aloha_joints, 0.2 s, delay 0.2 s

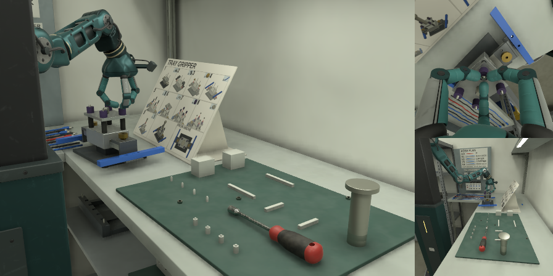R joints 51 25 84 -9 -71 -166, 385 -402 147, 1 0 -100, -42 91 0, 14, tips 0 -16 137, 13 8 136, -13 8 136. Torso joints 842. Base. Camera -711 -10 361, 82 -51 -26, -53 -85 0
[0.890, 0.441, 1.471, -0.163, -1.233, -2.893, 0.10, 0.000, -0.016, 0.137, 0.013, 0.008, 0.136, -0.013, 0.008, 0.136, 0.842, 0.000, 0.000, 0.000]

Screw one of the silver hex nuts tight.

[0.890, 0.437, 1.475, -0.163, -1.234, -2.893, 0.04, 0.000, -0.011, 0.137, 0.009, 0.006, 0.136, -0.009, 0.006, 0.136, 0.842, 0.000, 0.000, 0.000]
